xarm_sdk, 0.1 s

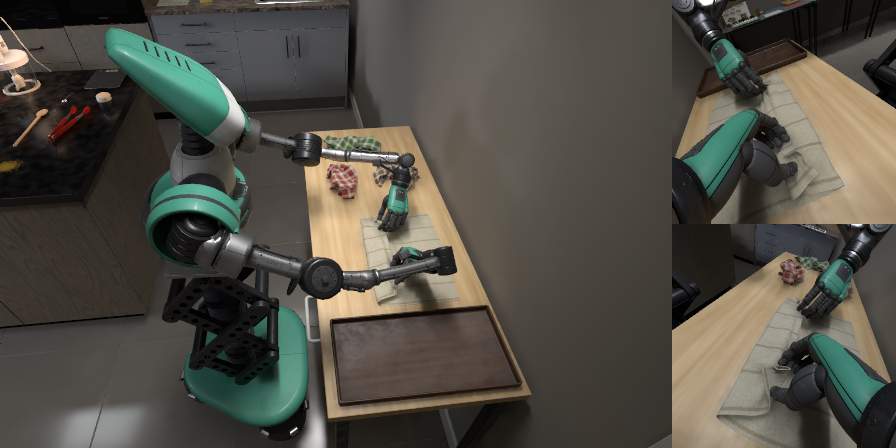R 525 -111 901, -38 0 -93, 1 100 0, 34, tips 15 21 125, 21 70 126, 4 70 125, -13 70 122, -28 74 110. L 520 112 902, -38 0 -92, 1 100 -1, 32, tips 15 -22 124, 21 -70 125, 4 -69 126, -13 -73 122, -28 -73 110. Base. Camera 268 -848 1863, 7 71 -70, 99 -10 0
right.set_servo_cartesian([524.8, -111.0, 901.2, -179.8, -22.2, 179.5])
right.set_gripper_position(297)
right.move_thumb(14.8, 21.4, 124.6)
right.move_index(20.5, 70.4, 126.2)
right.move_middle(4.0, 69.7, 125.5)
right.move_ring(-12.8, 69.6, 122.4)
right.move_little(-28.3, 74.3, 109.8)
left.set_servo_cartesian([520.2, 111.7, 902.2, -179.7, -22.4, 179.1])
left.set_gripper_position(285)
left.move_thumb(14.9, -22.1, 124.5)
left.move_index(21.0, -69.5, 125.4)
left.move_middle(3.8, -69.1, 125.6)
left.move_ring(-13.1, -72.7, 122.5)
left.move_little(-28.2, -72.6, 109.8)
base.move(0.0, 0.0, 0.0)

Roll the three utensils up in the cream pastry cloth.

right.set_servo_cartesian([524.8, -113.5, 901.9, -179.8, -22.1, 179.6])
right.set_gripper_position(376)
right.move_thumb(14.9, 18.0, 124.6)
right.move_index(20.7, 76.5, 124.7)
right.move_middle(4.0, 74.0, 125.2)
right.move_ring(-12.9, 74.8, 121.7)
right.move_little(-28.0, 76.0, 109.5)
left.set_servo_cartesian([520.8, 113.9, 902.8, -179.7, -22.4, 179.1])
left.set_gripper_position(378)
left.move_thumb(14.8, -18.7, 124.4)
left.move_index(20.9, -77.5, 125.3)
left.move_middle(3.8, -76.0, 125.3)
left.move_ring(-12.1, -74.6, 121.4)
left.move_little(-27.4, -77.0, 109.0)
